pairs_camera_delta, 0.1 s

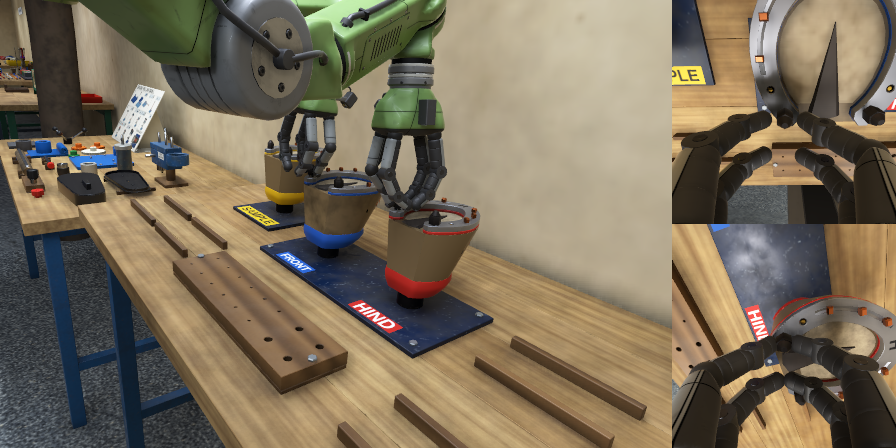R 96 -34 654, -1 97 24, 92 -8 38, 9, tips 18 -12 146, 18 13 146, -18 7 145, -18 -7 144. L -57 -100 817, -15 95 26, 56 30 -77, 21, tips 19 18 146, 18 -19 147, -18 -19 146, -18 19 146. Base. Camera 346, 6 -94 -33

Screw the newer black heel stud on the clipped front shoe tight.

R: position x=+0 y=+0 z=+0 rotation rx=-0.2 ry=-0.1 rz=-0.2 grip=-9 thumb thumb_x=+0 thumb_y=+1 thumb_z=+0 index index_x=+0 index_y=-1 index_z=+0 middle middle_x=+0 middle_y=+0 middle_z=+0 ring ring_x=+0 ring_y=+0 ring_z=+0 | L: position x=+1 y=+1 z=+0 rotation rx=+0.1 ry=-0.1 rz=-0.2 grip=-8 thumb thumb_x=+0 thumb_y=-4 thumb_z=+0 index index_x=+0 index_y=+5 index_z=+0 middle middle_x=+0 middle_y=+4 middle_z=+0 ring ring_x=+0 ring_y=-4 ring_z=+0 | base forward=+0 left=+0 turn_left=+0.0
